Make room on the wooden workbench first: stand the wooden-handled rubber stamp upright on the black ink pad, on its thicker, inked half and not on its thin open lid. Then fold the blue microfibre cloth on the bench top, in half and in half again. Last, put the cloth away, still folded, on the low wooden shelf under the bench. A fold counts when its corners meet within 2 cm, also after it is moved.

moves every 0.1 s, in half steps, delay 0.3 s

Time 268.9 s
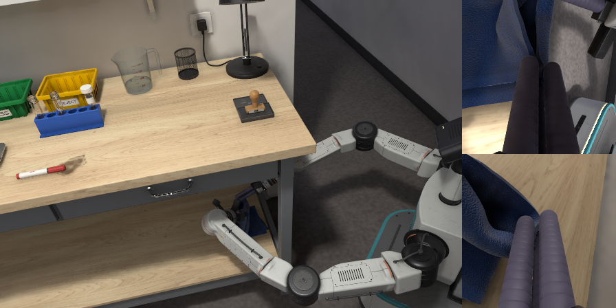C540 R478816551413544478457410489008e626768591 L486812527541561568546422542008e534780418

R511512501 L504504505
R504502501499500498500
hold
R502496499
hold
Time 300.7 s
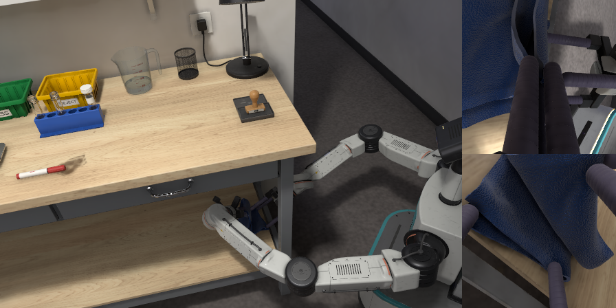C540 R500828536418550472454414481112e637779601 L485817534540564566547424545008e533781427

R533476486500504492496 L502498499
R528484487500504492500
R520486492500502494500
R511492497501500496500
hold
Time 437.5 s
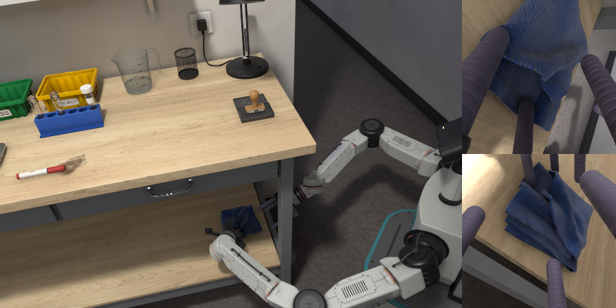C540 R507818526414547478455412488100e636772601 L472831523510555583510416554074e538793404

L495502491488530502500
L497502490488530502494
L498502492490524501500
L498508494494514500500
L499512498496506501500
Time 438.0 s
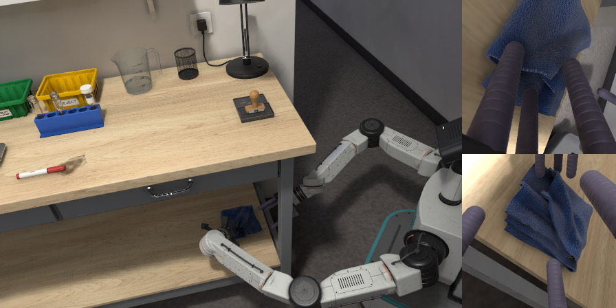C540 R507818526414547478455412488100e636771601 L471830522526561575521420557044e535789418

L498516499498502501500
L498516499
L500516500500500500504
L500508500500494500500
L501506502498490501509
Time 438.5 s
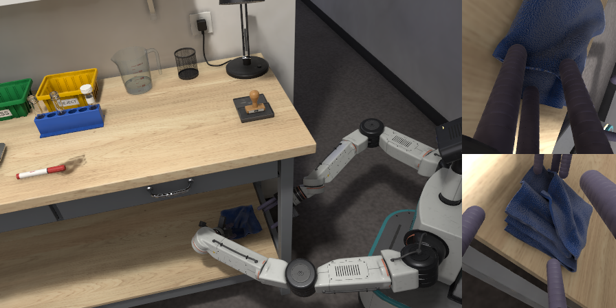C540 R507818526414547478455412488100e636771601 L470833520535564568528423558038e534787430

L501506502498488501500
L502506501498490501500
hold
hold
L502506501499498498500
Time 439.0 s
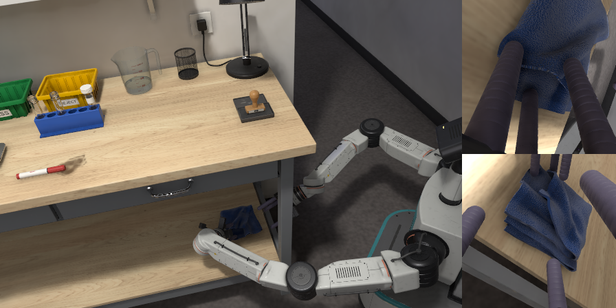C540 R507818526414547478455412488100e636772601 L469834521531564570525423559046e534788426

hold
hold
L502506501498496501504e500512500
L500504500498494499508
L498504501499492498500
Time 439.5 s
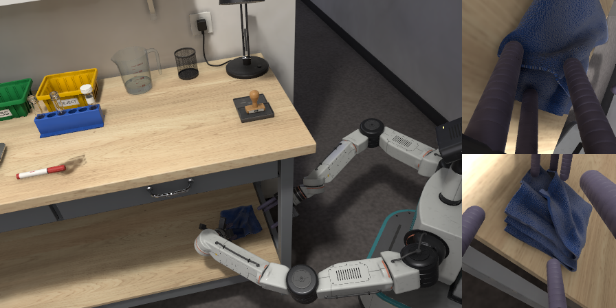C540 R507818526414547478455412488100e636772601 L469834521529564571523423560046e534788424

L496504501500492500511
L496504501498494501500
L498506501498494501500
hold
L500504500
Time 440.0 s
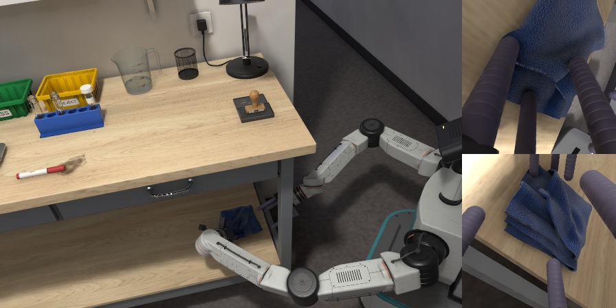C540 R507818526414547478455412488100e636771601 L468834521526564573520423561057e535790422

hold
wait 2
L500496500
L500486500
L502474499500498500500
L503466497504498499503
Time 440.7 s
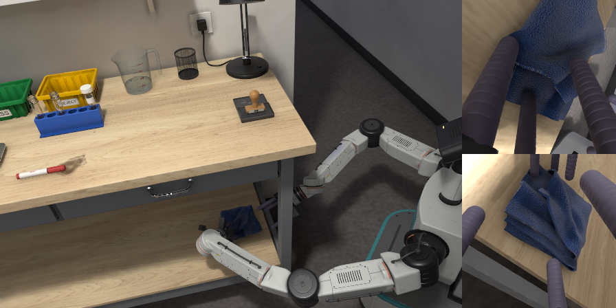C540 R507818526414547478455412488100e636771601 L468834521525564573518423561057e535789421

L505472490509494495500
L509484483512490490505
L512488478517488487500
L513486475519488486500
L512492478515490487500
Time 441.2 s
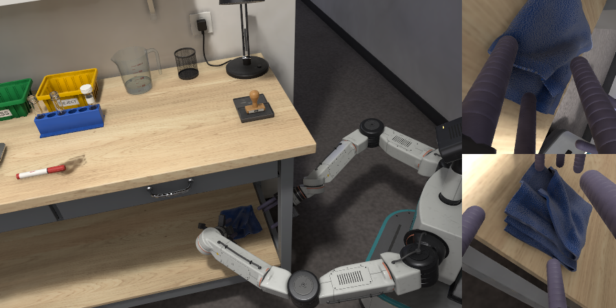C540 R507818526414547478455412488100e636771601 L468828520524562575515421560060e535788417

L509498487512492490500
L505510494507496496500
L502516499504498499500
L501518502
L501514502
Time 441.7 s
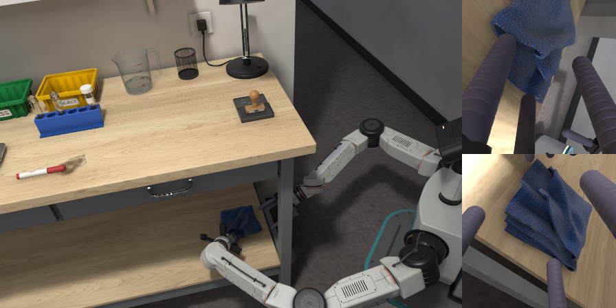C540 R507818526414547478455412488100e636771601 L471827515522548585500413549062e538792405

L502508501
hold
L500498500
hold
hold
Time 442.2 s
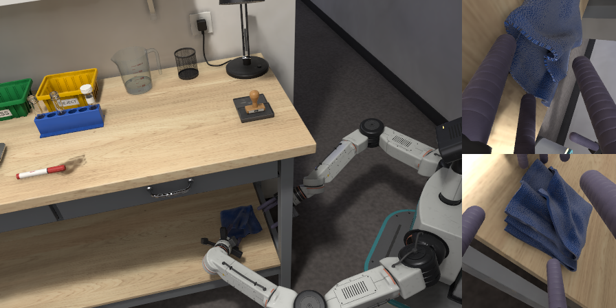C540 R507818526414547478455412488100e636771601 L471831515521546586499412548062e538794405

R492500502500504500492 L502488499
R482502503499506498474 L502480501500496500492e502502493
R472506504501510496500 L502484501499488502500
R461508508501516496460 L503496503499480504479
R456508507501518496482 L501502504500474506500
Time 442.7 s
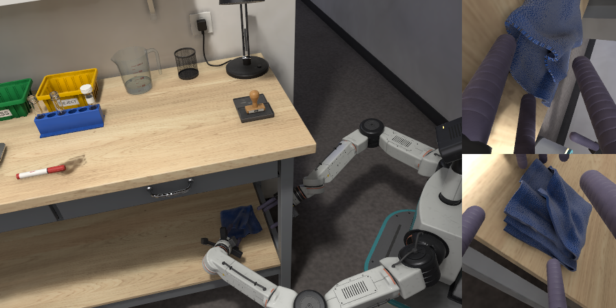C540 R506818526414547479454412489100e636772600 L471831515521547586499412548062e538794404

R455510510501520496481 L501506504500470508489
R455508510501520496500 L503506503500468508500
R458510506501518496490 L503508503500470508493
R468506505501514498500e474514468 L504506505500476506500
R480504504500508500500e482514481 L504506505500482506500
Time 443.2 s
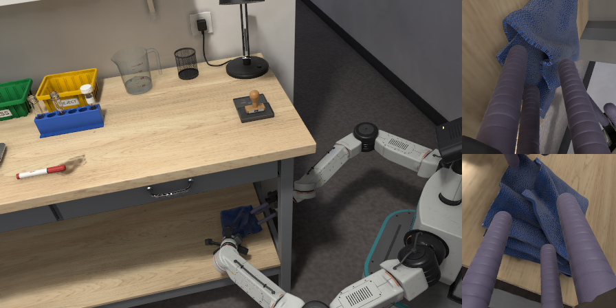C540 R495821528414551492449414495040e626771592 L471830516502548588493412548029e542793393

R490500503500504500500 L500508506501488504500
L500510508
L500514508
L500508506
L501504504
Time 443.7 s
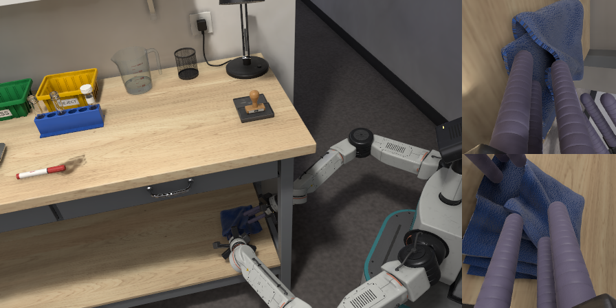C540 R487823529415553501447415501030e620772585 L472833517481547586489412545022e545790386

L501504502
hold
hold
R492504502499504498500
R485510507499506496500
R476516509500510492500
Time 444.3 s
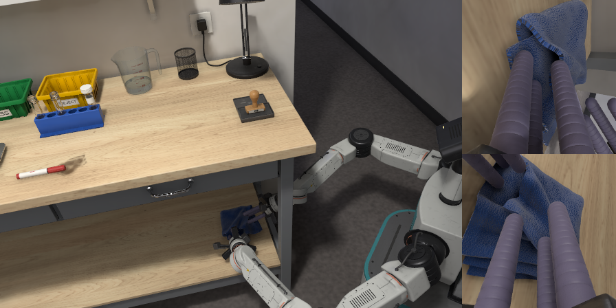C540 R487823529415553501447415501030e620772585 L472834518481546587488411545022e544791387

R469520516499514490500
R468522512499514490500
R472524513500512492500
R483522507500508494500
R495520504
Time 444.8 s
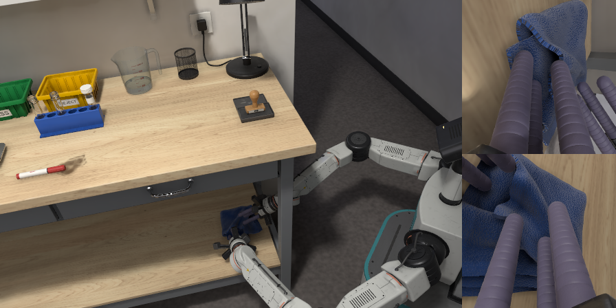C540 R481827532419558508442419506030e615772579 L471834518481546586488411545022e544791387

R501514502500502500500 L502504501
R501512502500502500495
R502512501500500500500
R502510501500500500489
R503510503
